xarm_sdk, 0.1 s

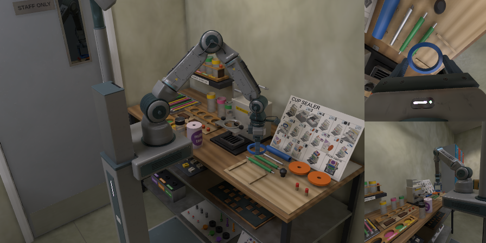R 449 -265 895, 0 0 -100, -71 -71 0, 91. Base. Camera -618 -1255 1785, 49 75 -46, 82 -57 -7
arm.set_servo_cartesian([448.9, -264.7, 895.4, 179.7, 0.0, -45.0])
arm.set_gripper_position(701)
base.move(0.0, 0.0, 0.0)

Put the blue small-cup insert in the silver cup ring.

arm.set_servo_cartesian([465.6, -206.6, 914.3, 179.6, 0.5, -46.0])
arm.set_gripper_position(665)
